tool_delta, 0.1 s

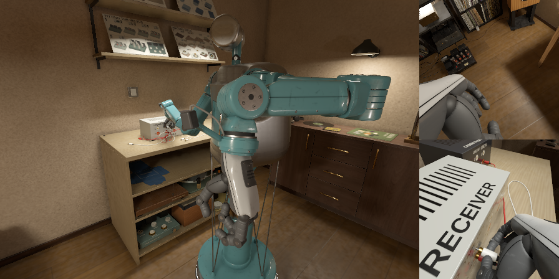R -310 377 1504, -52 84 18, 72 31 62, 1, tips 17 35 106, 19 56 107, 6 45 63. L 4 247 302, -51 84 20, -57 -50 65, 13, tips 17 -27 106, 17 -66 108, 6 -44 74. Base. Camera 1276, 0 29 96, 100 -1 0

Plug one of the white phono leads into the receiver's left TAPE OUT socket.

R507500503500500500499t503514493i503486491m500500499 L500501500500500500499t500500500i500500500m500500499 B500500500
